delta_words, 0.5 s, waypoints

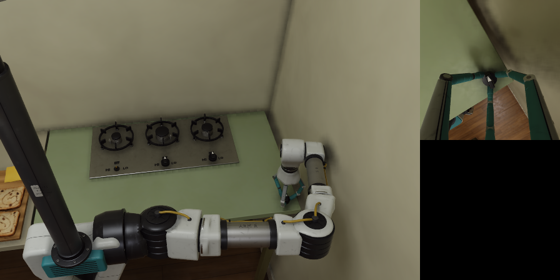R 329 1215 808, 11 99 1, 60 -6 -80, 28, tips 0 -21 197, 17 9 197, -18 11 198. Base. Camera 1227, 2 74 67, 100 -3 0

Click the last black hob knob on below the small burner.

R left 28 near 4 close 15t500518494i474488489m526483489 B500500500
